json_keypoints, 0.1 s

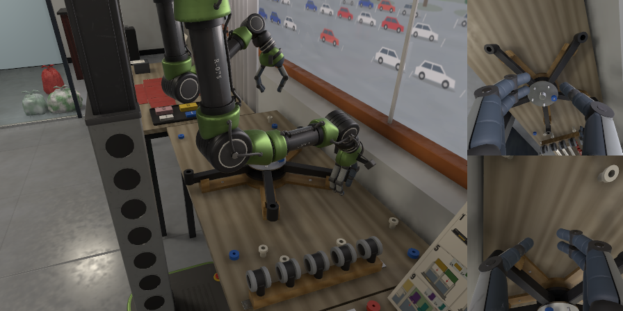R 504 -139 108, -1 0 -100, -92 -39 1, 37, tips 0 -27 145, 12 26 146, -12 27 147. L 448 300 292, 0 0 -100, 86 -51 0, 47, tips 0 32 146, 12 -31 146, -12 -32 146. Base. Camera -81 -875 740, 26 83 -50, 95 -32 -3
{"right": {"points": [505.1, -139.8, 228.2, 530.2, -128.4, 108.0, 478.1, -150.6, 108.4], "thumb": [0.0, -27.1, 145.2], "index": [11.5, 26.3, 146.4], "middle": [-11.5, 26.7, 146.9]}, "left": {"points": [447.5, 299.9, 412.0, 476.5, 283.1, 292.1, 419.1, 316.8, 292.0], "thumb": [0.0, 32.2, 145.7], "index": [11.5, -31.2, 146.3], "middle": [-11.5, -31.7, 146.2]}, "base": [0.0, 0.0, 0.000]}

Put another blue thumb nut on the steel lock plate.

{"right": {"points": [531.4, -212.9, 218.5, 558.4, -205.1, 98.5, 504.3, -220.2, 98.5], "thumb": [0.0, -27.4, 145.1], "index": [11.5, 26.6, 146.5], "middle": [-11.5, 26.6, 147.0]}, "left": {"points": [447.8, 300.1, 411.9, 476.6, 283.3, 292.0, 419.2, 317.0, 291.9], "thumb": [0.0, 31.9, 145.7], "index": [11.5, -31.3, 146.2], "middle": [-11.5, -32.2, 146.2]}, "base": [0.1, -0.2, 0.000]}
